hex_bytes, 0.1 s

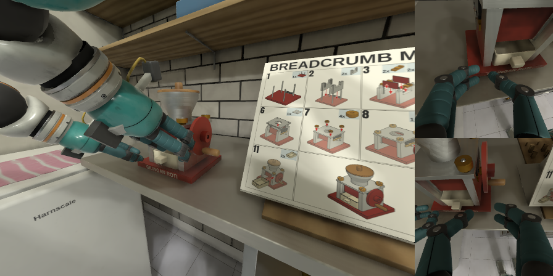R -69 84 255, 30 66 69, 90 4 -43, 36, tips 0 -27 145, 12 26 146, -12 26 146. L -196 138 350, 54 59 61, 75 0 -66, 15, tips 0 17 145, 12 -15 147, -12 -15 147. Base. Head 18 14. Camera 187, 0 24 97, 100 0 0

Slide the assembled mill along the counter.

7BA7F88AD8268427C0B7D800800800800800800800800800800800800800800800E0E800800800800800800800800800800800800800800
